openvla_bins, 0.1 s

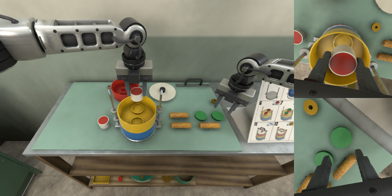R 324 42 546, 0 69 72, 77 46 -45, 45. L -39 -21 480, 0 70 72, 100 1 0, 46. Base. Head 0 46. Camera 518, 0 -69 -72

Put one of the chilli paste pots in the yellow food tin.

128 128 128 128 128 128 105 128 128 128 128 128 128 100 128 128 128 128 128
